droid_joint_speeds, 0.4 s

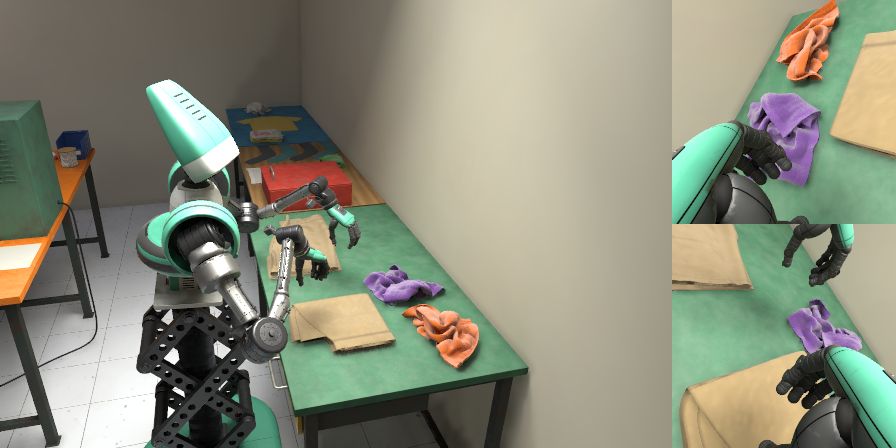R joints 32 43 -42 142 42 -88 31, 335 -56 972, -5 0 -100, 79 61 -4, 45, tips 15 17 124, 21 77 125, 4 77 125, -13 78 122, -28 80 109. L joints 34 30 -22 111 46 -89 -2, 499 142 977, -2 3 -100, -80 60 3, 45, tips 15 -17 124, 21 -77 125, 4 -77 125, -12 -78 122, -28 -80 109. Torso joints 297. Base. Camera 71 -1448 1841, 22 87 -43, 97 -24 1

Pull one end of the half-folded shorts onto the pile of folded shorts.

[0.20, -0.49, -0.45, -0.21, -0.22, 0.02, -0.21, 0.53, 0.000, 0.000, 0.000, 0.000, 0.000, 0.000, 0.000, 0.000, 0.000, 0.000, 0.000, 0.000, 0.000, 0.000, 0.000, -0.09, 0.14, 0.11, -0.18, 0.41, 0.11, -0.64, 0.53, 0.000, 0.000, 0.000, 0.000, 0.000, 0.000, 0.000, 0.000, 0.000, 0.000, 0.000, 0.000, 0.000, 0.000, 0.000, 0.000, 0.000, 0.000, 0.000]
